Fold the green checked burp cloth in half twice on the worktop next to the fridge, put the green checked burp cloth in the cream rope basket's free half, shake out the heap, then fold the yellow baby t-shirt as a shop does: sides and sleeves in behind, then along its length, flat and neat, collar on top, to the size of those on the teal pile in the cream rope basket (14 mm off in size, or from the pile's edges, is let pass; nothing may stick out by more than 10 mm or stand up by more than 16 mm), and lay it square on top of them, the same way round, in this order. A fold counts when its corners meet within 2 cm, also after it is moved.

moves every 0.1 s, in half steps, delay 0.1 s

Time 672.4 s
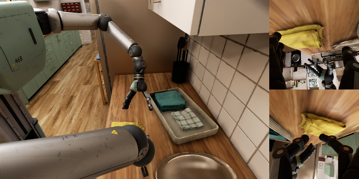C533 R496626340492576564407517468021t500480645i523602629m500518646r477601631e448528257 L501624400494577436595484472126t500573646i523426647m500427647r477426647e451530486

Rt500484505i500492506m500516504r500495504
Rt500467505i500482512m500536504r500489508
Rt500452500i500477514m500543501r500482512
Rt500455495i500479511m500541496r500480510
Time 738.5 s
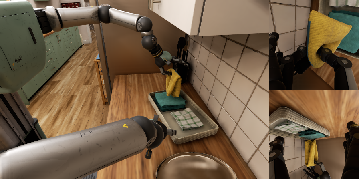C533 R520621354520571568404500529127t500424645i523574647m500574647r477574647e450537261 L552590436561578512423562484002t500512644i523422645m500493646r477422645e457518479

hold
hold
hold
hold
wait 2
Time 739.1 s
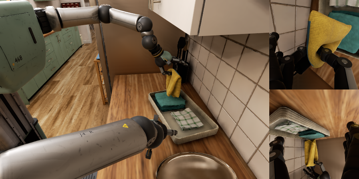C533 R520621354520571568404500529127t500424645i523574647m500574647r477574647e450537261 L552591436561578512423562484002t500512644i523422645m500493646r477422645e457518479

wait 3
L498498500
L502498502
L506498501
L508498503500500502500
L512498503
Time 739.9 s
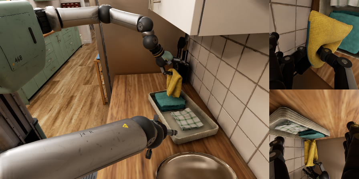C533 R520621354520571568404500529127t500424645i523574647m500574647r477574647e450537261 L554591436561578512423562484002t500512644i523422645m500493646r477422645e457518478

L517496504
L519496504
L519498506500500500500
L519498504
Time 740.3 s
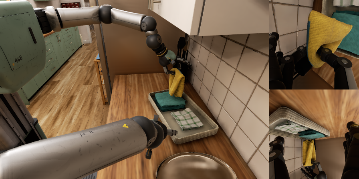C533 R520621354520571568404500529127t500424645i523574647m500574647r477574647e450537261 L558590437560579512423561484002t500512644i523422645m500493646r477422645e458518476

L519498504
L519498506500500502500
L519498506
L519496504
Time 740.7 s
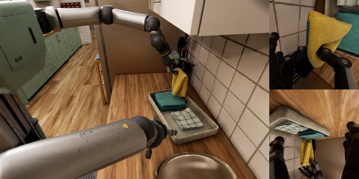C533 R520621354520571568404500529127t500424645i523574647m500574647r477574647e450537261 L562591438559580512422560484002t500512644i523422645m500493646r477422645e460518472

L519496504
L521496504500500500500
L519498504
L519496506500500500500
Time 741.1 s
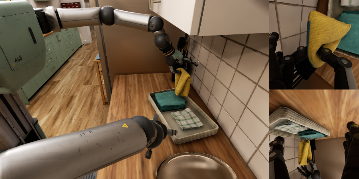C533 R520621354520571568404500529127t500424645i523574647m500574647r477574647e450537261 L567591439558580512421560485002t500512644i523422645m500493646r477422645e462519468

L523494506498500500500
L527494507
L527492507500500500500
L523494506500500500500
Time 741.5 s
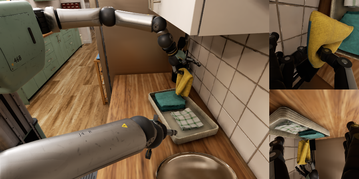C533 R520621354520571568404500529127t500424645i523574647m500574647r477574647e450537262 L571592439558581511421559485002t500512644i523422645m500493646r477422645e463520464

L521494504
L519496506500500502500
L519500504
L521498504
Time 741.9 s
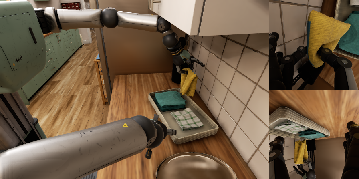C533 R520621354520571568404500529127t500424645i523574647m500574647r477574647e450537261 L577593441556582511419557485002t500512644i523422645m500493646r477422645e466520457

L518500502500500502500
R498500500 L512504501
L504508500498500502500
L494516503498500504500e506522427
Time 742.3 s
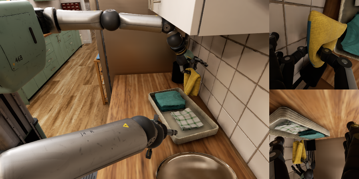C533 R520621354520571568404500529127t500424645i523574647m500574647r477574647e450537261 L581593441555583511419556485002t500512644i523422645m500493646r477422645e468522446

L492512501
L496504496
L490508501500498504500e497510472
L485514506499498506500
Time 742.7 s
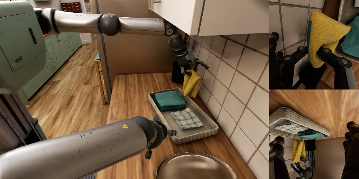C533 R520621354520570568404500529127t500424645i523574647m500574647r477574647e450537261 L582596440554584510418555484002t500512644i523422645m500493646r477422645e468525434

L479516512499498508500
L485510510
L490504503
L490500501500500500500
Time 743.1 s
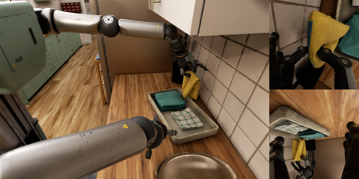C533 R520621354520571568404500529127t500424645i523574647m500574647r477574647e450537261 L582599441551586510416552483002t500512644i523422645m500493646r477422645e468527432

hold
hold
L488496503500500500500
hold
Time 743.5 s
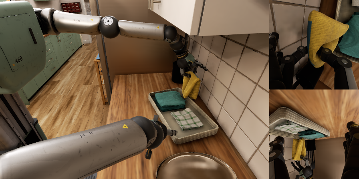C533 R520621354520570568404500529127t500424645i523574647m500574647r477574647e450537261 L582599441550586510416552483002t500512644i523422645m500493646r477422645e468528431

hold
hold
hold
hold
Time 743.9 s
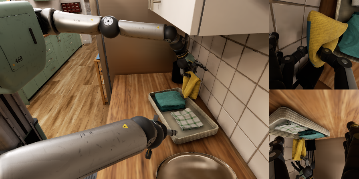C533 R520621354520571568404500529127t500424645i523574647m500574647r477574647e450537261 L582599441550586510416551484002t500512644i523422645m500493646r477422645e468528431

hold
hold
hold
hold
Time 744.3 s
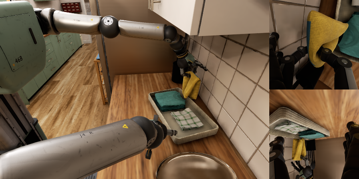C533 R520621354520571568404500529127t500424645i523574647m500574647r477574647e450537261 L582599441550586510416551484002t500512644i523422645m500493646r477422645e468528431

hold
hold
hold
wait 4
L490498501
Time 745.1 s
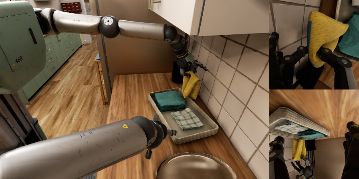C533 R520621354520571568404500529127t500424645i523574647m500574647r477574647e450537261 L582599441550586510416551484002t500512644i523422645m500493646r477422645e468528431

L488500501
L488502501500500498500
L488504503
L486506503500500496500
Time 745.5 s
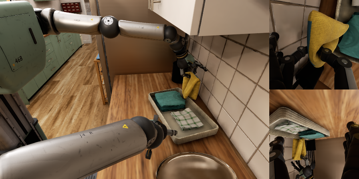C533 R520621354520570568404500529127t500424645i523574647m500574647r477574647e450537261 L582600441551585510416552483002t500512644i523422645m500493646r477422645e468528432

L484508502e499490532
L484506500500502496500e498498534
L482506500502502496500e498510536
L482504504502500496500e496512539
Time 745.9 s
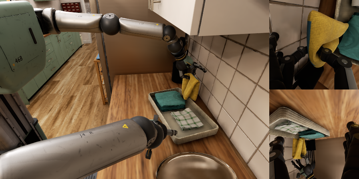C533 R520621354520570568404500529127t500424645i523574647m500574647r477574647e450537261 L581602441553584510417554484002t500512644i523422645m500493646r477422645e468526439

L482504504500500496500
L484504500
L484504498
L481504496
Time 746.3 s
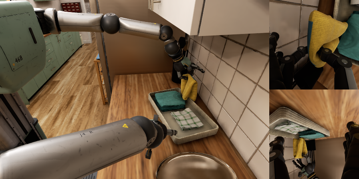C533 R520621354520571568404500529127t500424645i523574647m500574647r477574647e450537261 L579603441555583510419556484002t500512644i523422645m500493646r477422645e467526449

L480504498
L480504500
L480504498
L482502498
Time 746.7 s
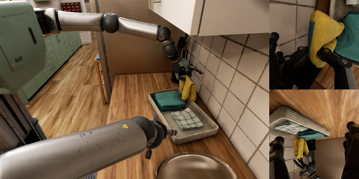C533 R520621354520571568404500529127t500424645i523574647m500574647r477574647e450537261 L575604441555583510419556484002t500512644i523422645m500493646r477422645e466526455

L486500500
L490500499
L492500499
hold
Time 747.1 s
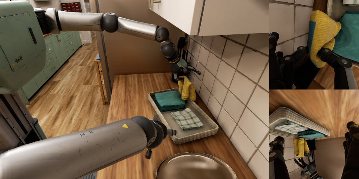C533 R520621354520571568404500529127t500424645i523574647m500574647r477574647e450537261 L573605440555583510419556484002t500512644i523422645m500493646r477422645e465526458

L494498501
hold
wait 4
L494496501
hold
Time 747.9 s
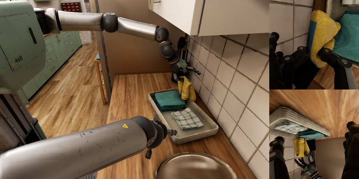C533 R520621354520571568404500529127t500424645i523574647m500574647r477574647e450537261 L573605440555583510419556484002t500512644i523422645m500493646r477422645e465526458

hold
L496498502
hold
hold
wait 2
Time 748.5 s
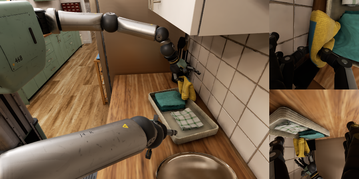C533 R520621354520571568404500529127t500424645i523574647m500574647r477574647e450537261 L573605440555583510419556484002t500512644i523422645m500493646r477422645e465526459

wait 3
L494498501
L492498501
L490498499500500502500
L488496499
L486496498500500504500
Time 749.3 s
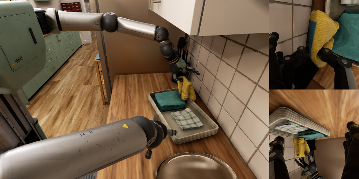C533 R520621354520571568404500529127t500424645i523574647m500574647r477574647e450537261 L572605440554583510418555484002t500512644i523422645m500493646r477422645e465526459

L484498498500498504500
L481500496498498504500
L482500498498500504500
L482500498498500504500
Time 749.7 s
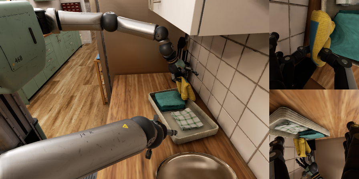C533 R520621354520571568404500529127t500424645i523574647m500574647r477574647e450537261 L569605439552585511417553483001t500512644i523422645m500493646r477422645e465526460

L482500498498500504500
L482500500499500506500
L482500498501500506500
L484500498501500506500
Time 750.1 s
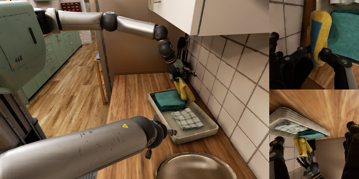C533 R520621354520571568404500529127t500424645i523574647m500574647r477574647e450537261 L566606439548587510415549483001t500512644i523422645m500493646r477422645e464526461

L484502498498500504500
L484504498498500504500
L482506498499500506500
L484504500
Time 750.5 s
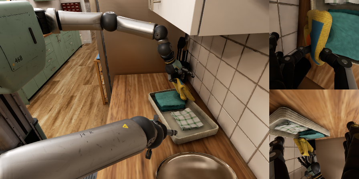C533 R520621354520571568404500529127t500424645i523574647m500574647r477574647e450537261 L563607438545589509413546483001t500512644i523422645m500493645r477422645e464526461

L486504500498500504500
L488504499498500504500
L490504499
L492502501500500502500
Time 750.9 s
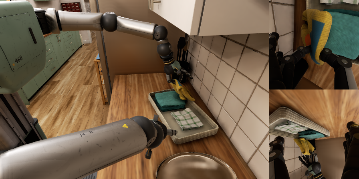C533 R520621354520571568404500529127t500424645i523574647m500574647r477574647e450537261 L561608437542590508411543483001t500512644i523422645m500493645r477422645e464526461

L494500501
hold
hold
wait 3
L494496501
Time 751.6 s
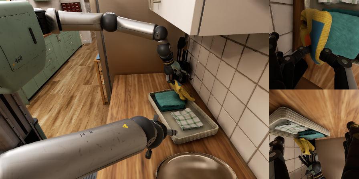C533 R520621354520571568404500529127t500424645i523574647m500574647r477574647e450537261 L560609437542591509411542483001t500512644i523422645m500493645r477422645e464526461

L492496501
L490494501
L490492499
L488490499
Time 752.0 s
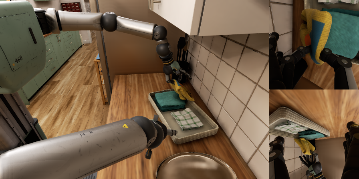C533 R520621354520571568404500529127t500424645i523574647m500574647r477574647e450537261 L560608437542591509411543483001t500512644i523422645m500493645r477422645e464526462

L488490499
L488490497500498498500
L488490497
L488492499
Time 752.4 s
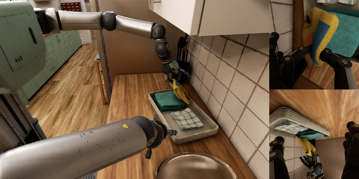C533 R520621354520571568404500529127t500424645i523574647m500574647r477574647e450537261 L558607437542590509412543482001t500512644i523422645m500493645r477422645e463525464

L488492499
L490494499
hold
L496496500
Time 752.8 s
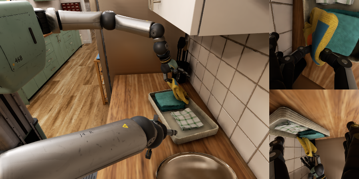C533 R520621354520571568404500529127t500424645i523574647m500574647r477574647e450537261 L556605436542590509412543482001t500512644i523422645m500493645r477422645e463525466

hold
L496498500
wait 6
L494500501
L494504501
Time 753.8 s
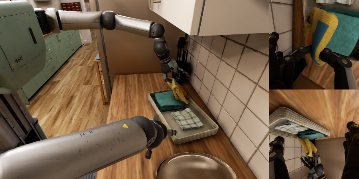C533 R520621354520571568404500529127t500424645i523574647m500574647r477574647e450537261 L556605436542590509412543482001t500512644i523422645m500493645r477422645e462525466

L492506501498500500500
L490508499498500502500
L490510499
L490512499498502504500
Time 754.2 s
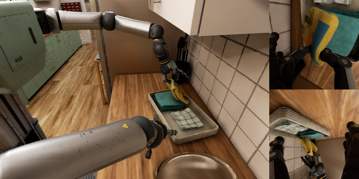C533 R520621354520571568404500529127t500424645i523574647m500574647r477574647e450537261 L555607436541591508411542482001t500512644i523422645m500493645r477422645e462526467

L488512499
L488512497498500502500
L488514499500500504500
L488514499500500504500
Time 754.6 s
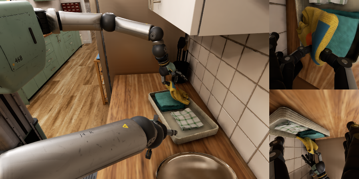C533 R520621354520571568404500529127t500424645i523574647m500574647r477574647e450537261 L553610436540592507410540482001t500512644i523422645m500493645r477422645e462527467

L488514497498500502500
L488514499498500502500
L488512499
L486514500500500502500
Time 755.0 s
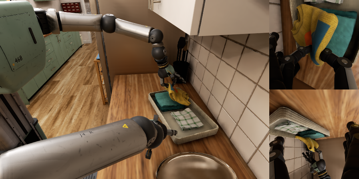C533 R520621354520571568404500529127t500424645i523574647m500574647r477574647e450537261 L551614436537593507409538482001t500512644i523422645m500493645r477422645e462529466

L486516500500500502500
L488514499500500502500
L488514497498500502500
L488514497498500502500
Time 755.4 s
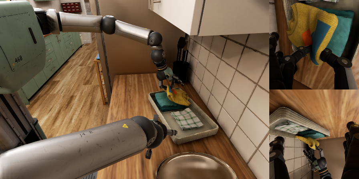C533 R520621354520571568404500529127t500424645i523574647m500574647r477574647e450537261 L549618435536593507409536482001t500512644i523422645m500493645r477422645e462531467

L488512499
L488510499500500502500
L490508501
L492504499
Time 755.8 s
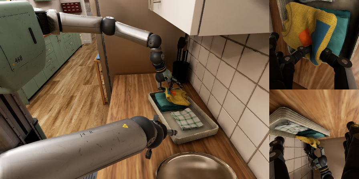C533 R520621354520571568404500529127t500424645i523574647m500574647r477574647e450537261 L547621435534594506408535482001t500512644i523422645m500493645r477422645e461532467

L494502501
hold
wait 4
L498498498
hold
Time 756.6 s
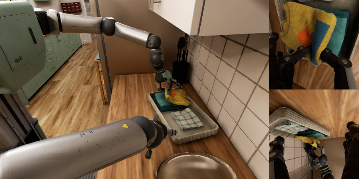C533 R520621354520571568404500529127t500424645i523574647m500574647r477574647e450537261 L547621435534594507408535482001t500512644i523422645m500493645r477422645e461533467

L498498500
hold
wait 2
L496500500
L496502502500502498500
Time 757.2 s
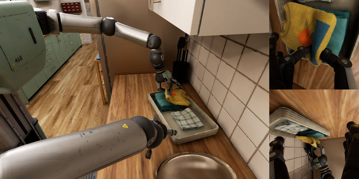C533 R520621354520571568404500529127t500424645i523574647m500574647r477574647e450537261 L547621434534594507408535482001t500512644i523422645m500493645r477422645e461533467

L494504503500502496500
L492506505502502496500
L492508505501502494500
L492508505499502494500
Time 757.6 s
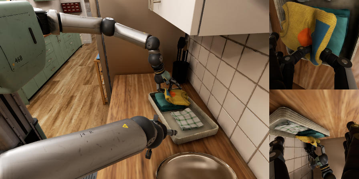C533 R520621354520571568404500529127t500424645i523574647m500574647r477574647e450537261 L546623435537593507409537484001t500512644i523422645m500493645r477422645e460533469

L492508505499502494500
L494508503501504494500
L492508505501504494500
L492508505501504494500
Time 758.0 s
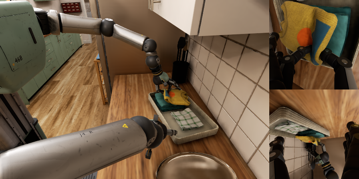C533 R520621354520571568404500529127t500424645i523574647m500574647r477574647e450537261 L546625436541591506410541486001t500512644i523422645m500493645r477422645e458535472

L492508505501502494500
L492508505499502494500
L492508505499502494500e497500506
L492508505501504494500e498500504
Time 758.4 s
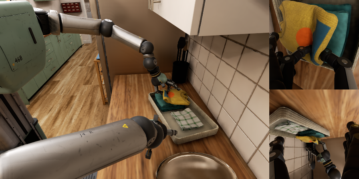C533 R520621354520571568404500529127t500424645i523574647m500574647r477574647e450537261 L545627437545589506412545488001t500512644i523422645m500493645r477422645e456536475

L492506505501504494500
L492506505501502494500
L492506505499502492500
L492508505499504492500
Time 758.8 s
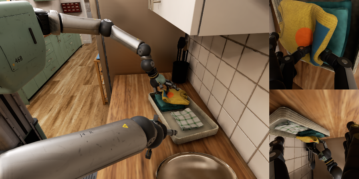C533 R520621354520571568404500529127t500424645i523574647m500574647r477574647e450537261 L544629437549587506414550490001t500512644i523422645m500493645r477422645e455536478

L493508507501504494500
L492506505501504494500
L492506505501502492500
L490504505499502492500
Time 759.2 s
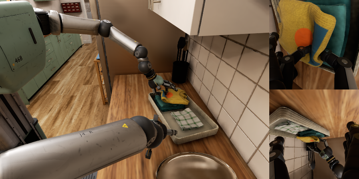C533 R520621354520571568404500529127t500424645i523574647m500574647r477574647e450537261 L543630439553585505416553493001t500512644i523422645m500493645r477422645e453538481

L490504503499502494500
L488502501501502494500
L486502502
L484502502500500496500
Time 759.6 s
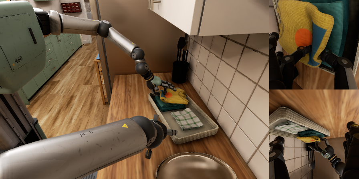C533 R520621354520571568404500529127t500424645i523574647m500574647r477574647e450537261 L541632439558581504419558494001t500512644i523422645m500493645r477422645e450539484

L484500502
L484500500500500498500
L488498499500500498500
L490500499
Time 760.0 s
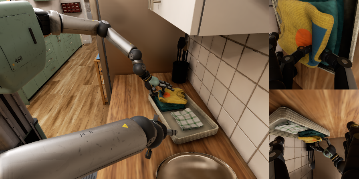C533 R520621354520571568404500529127t500424645i523574647m500574647r477574647e450537261 L538632439559580504420560494001t500512644i523422645m500493645r477422645e448539487

L492500501
hold
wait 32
L498498498
L496496498500500498500
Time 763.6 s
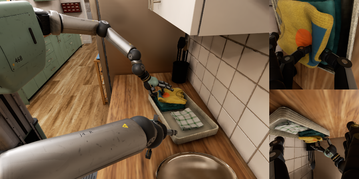C533 R520621354520571568404500529127t500424645i523574647m500574647r477574647e450537261 L538632439560580504420560494001t500512644i523422645m500493645r477422645e448539487

L496494496502498498500
L493494495
L493492491500498498500
L493492491500496498500
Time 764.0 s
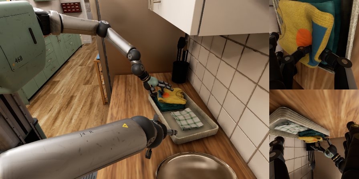C533 R520621354520571568404500529127t500424645i523574647m500574647r477574647e450537261 L537631439560580505421561494001t500512644i523422645m500493645r477422645e448539487

L493494493500496498500
L493494491500496498500
L491496489502496498500
L489496489502496498500
